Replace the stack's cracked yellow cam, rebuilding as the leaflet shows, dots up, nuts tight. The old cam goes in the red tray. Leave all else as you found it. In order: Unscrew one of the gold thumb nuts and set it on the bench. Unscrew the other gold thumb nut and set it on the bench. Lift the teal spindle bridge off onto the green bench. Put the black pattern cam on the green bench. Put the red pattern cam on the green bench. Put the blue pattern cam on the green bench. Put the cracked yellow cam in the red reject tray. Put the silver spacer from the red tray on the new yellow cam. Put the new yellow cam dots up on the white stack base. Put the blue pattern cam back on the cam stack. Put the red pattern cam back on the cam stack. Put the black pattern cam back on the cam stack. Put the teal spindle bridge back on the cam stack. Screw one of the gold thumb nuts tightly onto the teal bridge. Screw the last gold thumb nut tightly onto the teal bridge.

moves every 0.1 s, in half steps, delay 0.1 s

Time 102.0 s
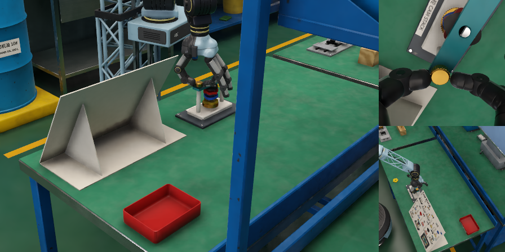C528 R515661632503600499593497463025t500473658i530594676m500522659r470596676e474522716

R498500500500598500500t500498500i500504498m500502500r500503498
R498500502500598500500t500501500i500515492m500502500r500515491
R498500502500598500500t500501501i500517491r500521487
R498500502500598500500i500520487r500521486
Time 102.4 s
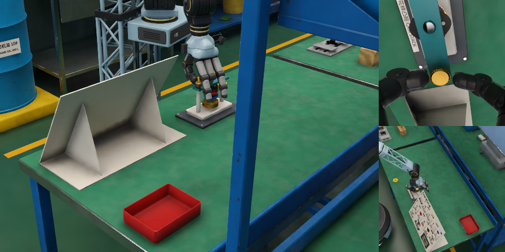C528 R514661632502600498547497412030t500471657i530603672m500525659r470604672e481521719

R498500502500596500500i500516488m500501501r500514490
R500500502500596500500r500508493
R500500502500598500500i500506495r500504496
R500498502500576500500i500503498r500502498
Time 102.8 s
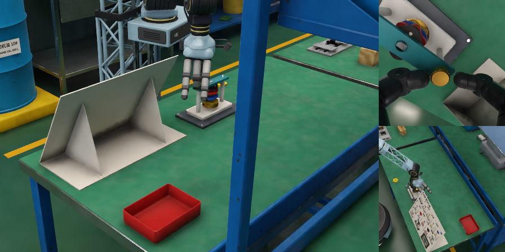C528 R514661632500600497479498402031t500472658i530621659m500526660r470622659e489520721

R500498502500538502500r500503497
R500500502500510502500i500502499r500503497
Rr500505496
Rr500503497
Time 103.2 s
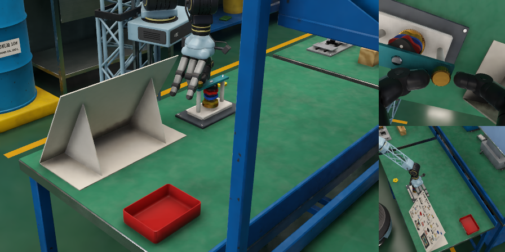C528 R514661633499600498454498411031t500472658i530624657m500526660r470619662e494520722

Rt500504500m500496500r500505495
Rt500505500m500495500r500504496
R498500498500498500500m500495500
Rt500501500m500495500
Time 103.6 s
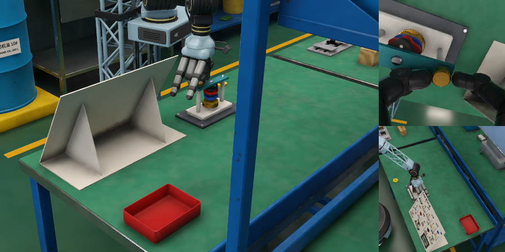C528 R514661633499600498454497411024t500475658i530625657m500522660r470619662e494520722

R500500498500498500500t500501499i500499501m500497498r500504496
R500500500500498500500t500504497i500495504m500492495r500501499e490498498
R500500500500476500500t500508496i500493506m500488493r500497502
R500500498500440500500i500493506r500495504
